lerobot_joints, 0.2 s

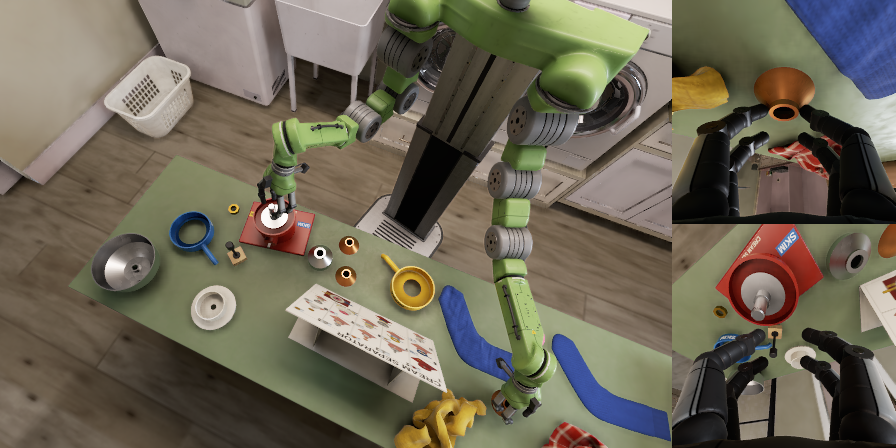R joints 6 -9 86 48 48 -135 -34, 577 -259 244, 32 -7 -95, 22 98 0, 40, tips 18 -28 147, 18 28 147, -18 27 146, -18 -28 146. L joints 38 25 21 51 12 -80 -46, 565 624 39, 27 42 -86, -84 54 0, 35, tips 18 25 147, 18 -26 147, -18 -25 147, -18 25 147. Torso joints 779. Base. Camera 837 148 1080, -35 -25 -90, -63 78 3
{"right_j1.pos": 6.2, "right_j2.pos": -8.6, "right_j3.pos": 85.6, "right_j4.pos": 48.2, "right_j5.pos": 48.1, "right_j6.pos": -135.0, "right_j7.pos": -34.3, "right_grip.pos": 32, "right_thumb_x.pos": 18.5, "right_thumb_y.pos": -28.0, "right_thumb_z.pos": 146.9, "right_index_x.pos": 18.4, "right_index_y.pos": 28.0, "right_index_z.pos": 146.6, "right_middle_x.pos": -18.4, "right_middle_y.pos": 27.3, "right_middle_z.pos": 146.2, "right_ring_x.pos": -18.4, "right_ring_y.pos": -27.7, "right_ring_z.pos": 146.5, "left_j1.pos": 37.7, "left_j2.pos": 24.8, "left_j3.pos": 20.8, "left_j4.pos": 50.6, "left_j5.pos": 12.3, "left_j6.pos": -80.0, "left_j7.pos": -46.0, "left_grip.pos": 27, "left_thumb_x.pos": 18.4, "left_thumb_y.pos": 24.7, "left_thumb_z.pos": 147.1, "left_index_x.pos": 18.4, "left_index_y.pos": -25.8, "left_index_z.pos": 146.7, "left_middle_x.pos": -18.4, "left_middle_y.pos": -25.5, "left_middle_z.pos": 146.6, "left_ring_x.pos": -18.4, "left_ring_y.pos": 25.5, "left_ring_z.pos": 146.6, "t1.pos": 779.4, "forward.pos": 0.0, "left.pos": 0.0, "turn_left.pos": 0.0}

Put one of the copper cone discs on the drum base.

{"right_j1.pos": 6.2, "right_j2.pos": -8.6, "right_j3.pos": 85.6, "right_j4.pos": 48.2, "right_j5.pos": 48.1, "right_j6.pos": -135.0, "right_j7.pos": -34.3, "right_grip.pos": 32, "right_thumb_x.pos": 18.5, "right_thumb_y.pos": -28.4, "right_thumb_z.pos": 146.8, "right_index_x.pos": 18.4, "right_index_y.pos": 29.0, "right_index_z.pos": 146.5, "right_middle_x.pos": -18.4, "right_middle_y.pos": 27.5, "right_middle_z.pos": 146.2, "right_ring_x.pos": -18.4, "right_ring_y.pos": -27.7, "right_ring_z.pos": 147.2, "left_j1.pos": 37.7, "left_j2.pos": 24.8, "left_j3.pos": 20.8, "left_j4.pos": 50.7, "left_j5.pos": 12.3, "left_j6.pos": -80.0, "left_j7.pos": -46.0, "left_grip.pos": 15, "left_thumb_x.pos": 18.4, "left_thumb_y.pos": 22.9, "left_thumb_z.pos": 146.2, "left_index_x.pos": 18.4, "left_index_y.pos": -22.5, "left_index_z.pos": 146.6, "left_middle_x.pos": -18.4, "left_middle_y.pos": -22.6, "left_middle_z.pos": 145.6, "left_ring_x.pos": -18.4, "left_ring_y.pos": 22.6, "left_ring_z.pos": 145.6, "t1.pos": 779.4, "forward.pos": 0.0, "left.pos": -0.1, "turn_left.pos": 0.0}
